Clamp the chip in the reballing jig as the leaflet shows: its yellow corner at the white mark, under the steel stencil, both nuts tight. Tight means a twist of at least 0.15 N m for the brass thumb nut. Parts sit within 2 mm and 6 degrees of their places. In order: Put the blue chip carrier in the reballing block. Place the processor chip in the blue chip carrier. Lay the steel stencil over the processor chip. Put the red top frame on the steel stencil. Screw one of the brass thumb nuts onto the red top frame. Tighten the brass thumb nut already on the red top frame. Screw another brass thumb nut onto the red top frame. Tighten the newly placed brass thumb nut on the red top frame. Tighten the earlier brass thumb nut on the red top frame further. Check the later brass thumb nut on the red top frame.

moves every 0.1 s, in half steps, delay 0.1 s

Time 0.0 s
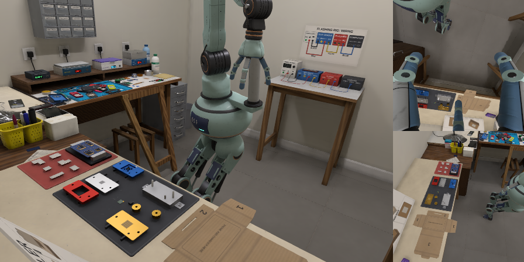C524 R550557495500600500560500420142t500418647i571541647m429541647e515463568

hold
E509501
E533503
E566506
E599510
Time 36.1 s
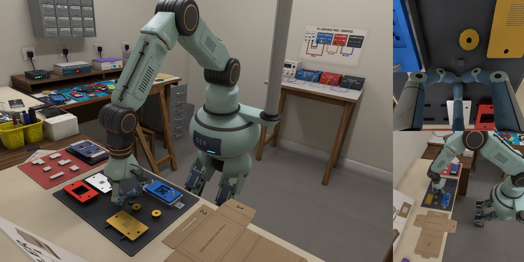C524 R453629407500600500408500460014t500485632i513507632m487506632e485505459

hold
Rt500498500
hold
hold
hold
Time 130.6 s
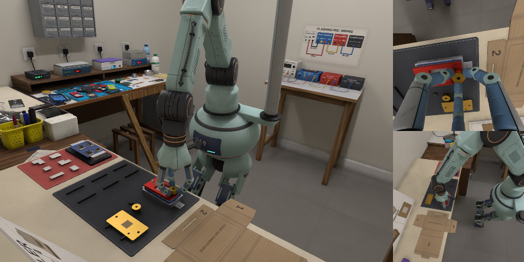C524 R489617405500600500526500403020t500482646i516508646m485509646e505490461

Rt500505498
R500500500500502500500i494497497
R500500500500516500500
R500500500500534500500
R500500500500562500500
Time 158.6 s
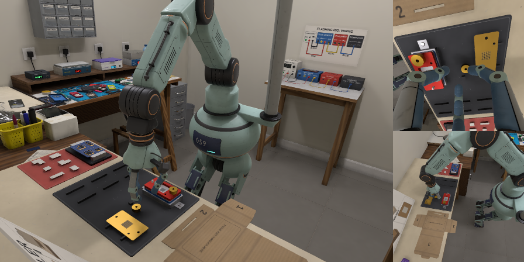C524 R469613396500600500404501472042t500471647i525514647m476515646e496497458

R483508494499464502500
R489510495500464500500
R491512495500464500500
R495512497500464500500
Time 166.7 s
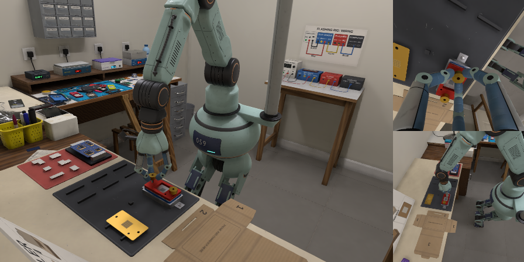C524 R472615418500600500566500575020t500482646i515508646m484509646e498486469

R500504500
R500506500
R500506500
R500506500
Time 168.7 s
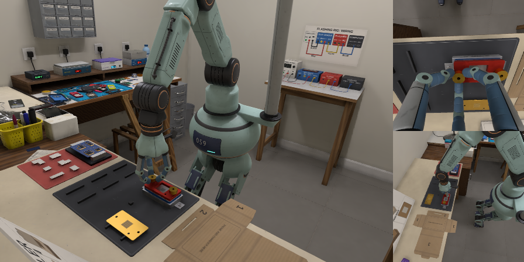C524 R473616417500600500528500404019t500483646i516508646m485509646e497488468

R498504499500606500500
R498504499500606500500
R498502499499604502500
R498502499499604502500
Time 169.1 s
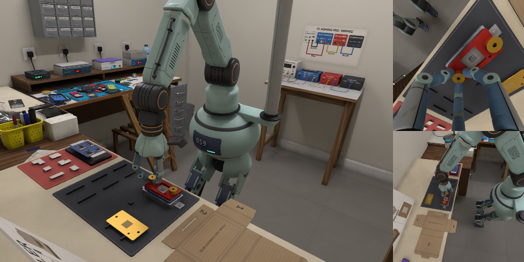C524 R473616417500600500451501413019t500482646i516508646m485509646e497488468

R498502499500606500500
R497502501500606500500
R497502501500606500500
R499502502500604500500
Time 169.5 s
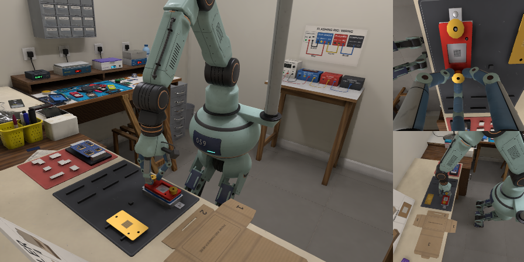C524 R472616417500600500404500473019t500482647i515508646m484508646e497488468

R500502500500604500500
R500502500500606500500
R500502500500606500500
R500502500500606500500
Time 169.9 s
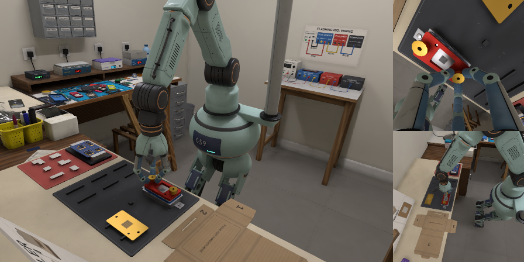C524 R472616417500600500413500550019t500482647i515508646m484508646e497488468

R500502500500604500500
R500502500500606500500
R500502500500606500500
R500502500502600501500
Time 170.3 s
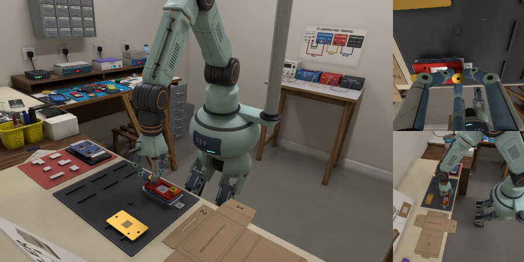C524 R472617417500600500474500597019t500482646i515508646m484508646e497488468

R500502500502576501500
R500502500500550500500
R500502500500524500500
Ri490495495m511494495
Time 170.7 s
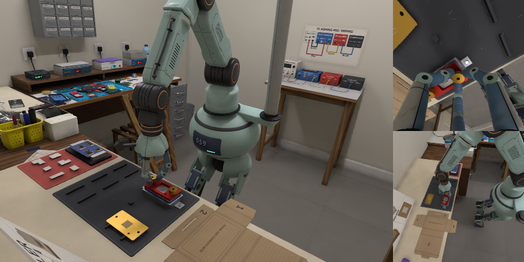C524 R472617418500600500524500597019t500482646i515508646m484508646e497488468

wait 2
Rt500504498i495497497m505497497
Rt500499500i499500500m500499500
Rt500498500i502501500m498501500
R500502500500500500500t500496500i503502500m497502500
Rt500493500i507504500m494504500
hold
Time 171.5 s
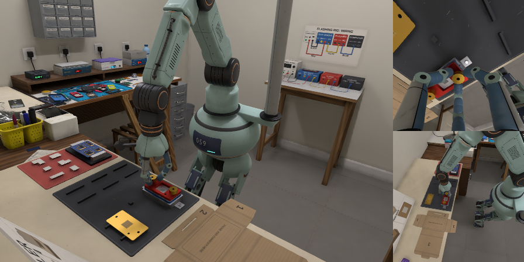C524 R472617417500600500525500597026t500479647i517510646m481510646e497488468

hold
Rm499501500
R500500500500492500500
R500500500500476500500
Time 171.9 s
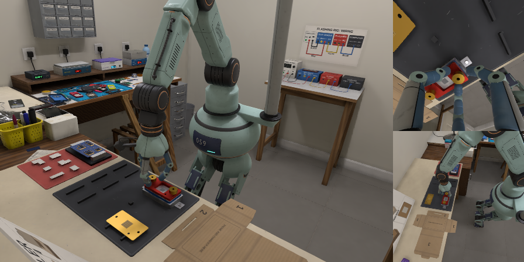C524 R472617417500600500524500597037t500474647i523513646m477513646e497488468

R501500498500450500500
R501498498500422500500
R500498500500402500500
R501500503500398500500
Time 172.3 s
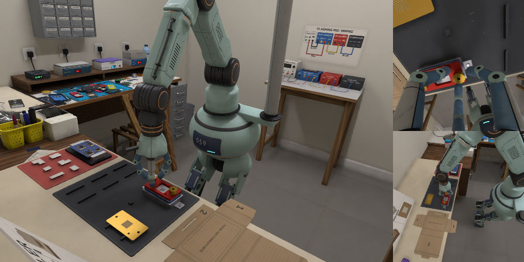C524 R472617417500600500480500598037t500474647i523513646m477513646e497488468

R499500502500396500500
R500500500500396500500
R500502500500396500500
R500502500500396500500
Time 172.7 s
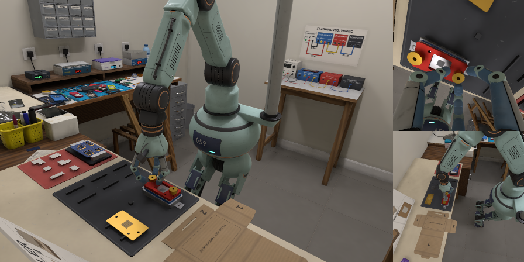C524 R472617417500600500416500555037t500474647i523513646m477513646e497488468

R500500500501398498500
R500500500501398498500
R500502500500396500500
R500500500500396500500
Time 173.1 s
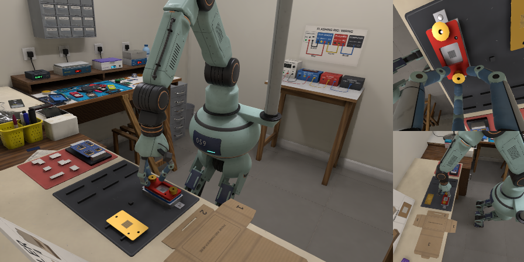C524 R472617417500600500405500470037t500474647i523513646m477513646e497488468

R500498500500398500500
R500498500500396500500
R500500500500396500500
R500500500500398500500
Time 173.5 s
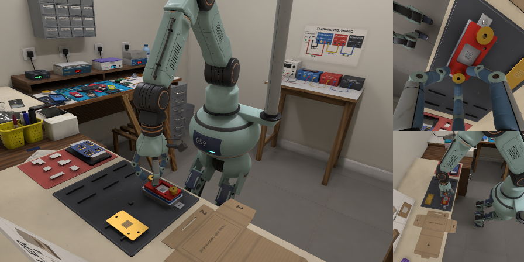C524 R473617417500600500445500417037t500474647i523513646m477513646e497488468

R500500500500396500500
R500500500500396500500
R500500500500398500500
R500500500500398500500
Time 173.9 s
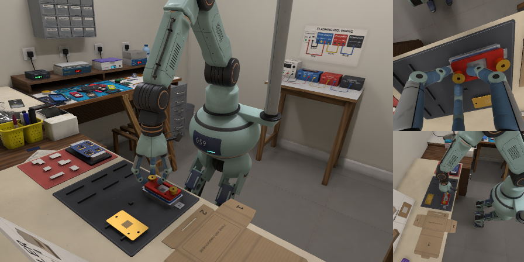C524 R473617417500600500519500402037t500474647i523513646m477513646e497487468

R500500500500396500500
R500500500500394500500
R500500500502396501500
R500500500502398501500
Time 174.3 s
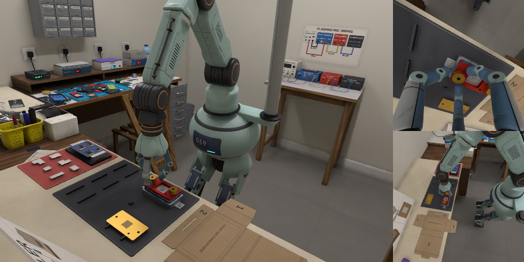C524 R472617418500600500588500453037t500474647i523513646m477513646e497488468

R500500500500396500500
R500500500500396500500
R500500500500396500500
R500500500500398500500
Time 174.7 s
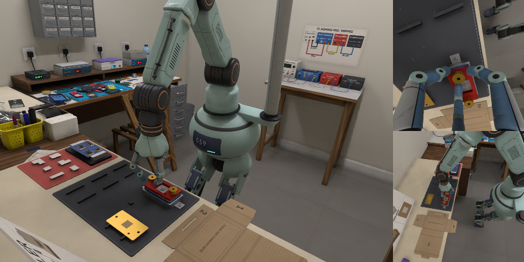C524 R473617418500600500596500529037t500474647i523513646m477513646e497488468

R500500500500412500500
R500500500500438500500
R500502500500466500500
R500502500500486500500
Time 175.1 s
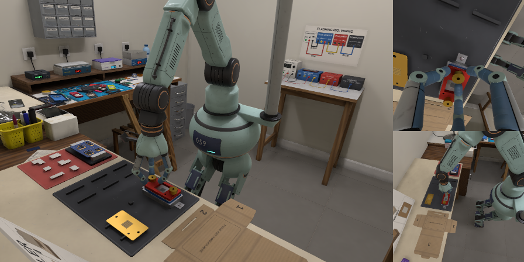C524 R472617418500600500572500569037t500474647i523513646m477513646e497488468

R500500500
hold
hold
Rt500512500i490494500m510495500
hold
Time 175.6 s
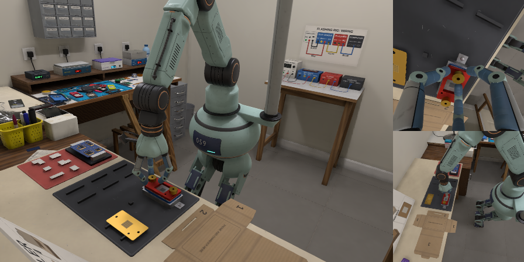C524 R472617418500600500570500572036t500474647i522513646m477513646e497488468

Rt500506500i495497500m505497500
Rt500503498i496498498m504497498
Rt500506496i492496495m508495495
Rt500508495i490494494m510494494
R500500500500508500500t500508496i491495495
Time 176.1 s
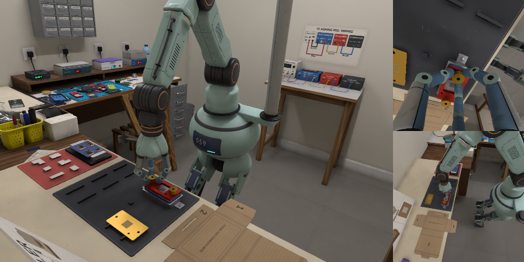C524 R472617417500600500570500571020t500482646i515509646m484509646e497488468

R500500500500524500500
R500500500500548500500
R500498500500578500500m508494496
R500498500500598500500
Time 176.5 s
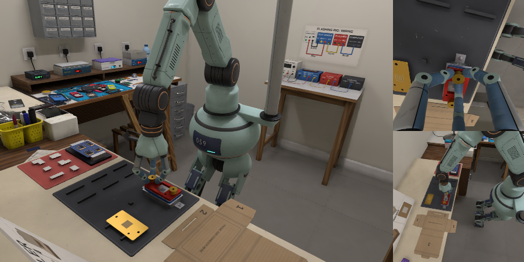C524 R473617417500600500587500550020t500482646i515508646m485509646e497488468

R500500500500602500500
R500500500500604500500
R500500500500602500500
R500500500500604500500
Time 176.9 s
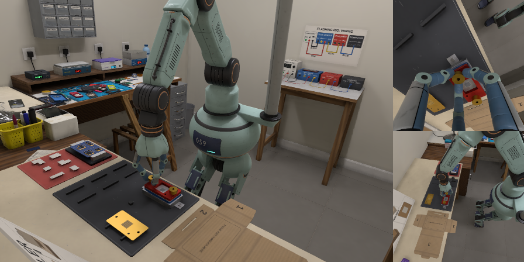C524 R473617417500600500597500475020t500482646i515508646m485509646e497488468

R500500500500604500500
R500500500500604500500
R500500500500602500500
R500500500500602500500
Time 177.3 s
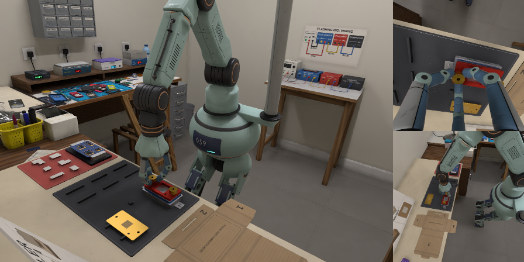C524 R473617417500600500551500414020t500482646i515508646m485509646e497488468

R500500500500604500500
R500500500500604500500
R500498500500606500500
R500498500500604500500
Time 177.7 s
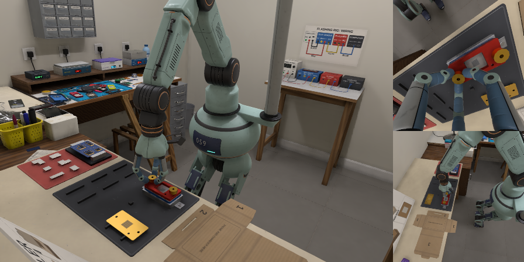C524 R473617417500600500476500403020t500482646i515508646m485509646e497488468

R499498502500602500500
R499498502500602500500
R499498502500604500500
R500498500500604500500m508493495
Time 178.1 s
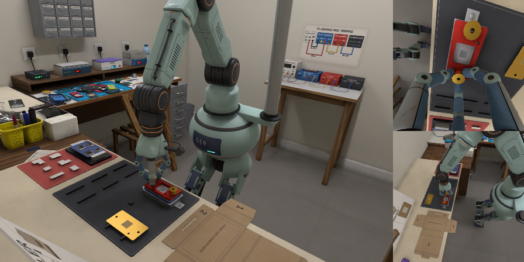C524 R473617417500600500415500448020t500482646i516508646m485509646e497488468

R500498500500604500500
R500498500500604500500
R499498502500606500500
R500500500500604500500
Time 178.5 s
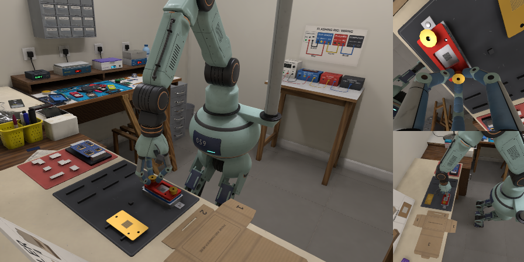C524 R472617417500600500403500523020t500482646i516508646m485509646e497488468

R500500500499604502500
R500498500499602502500
R500498500500604500500
R500498500500604500500
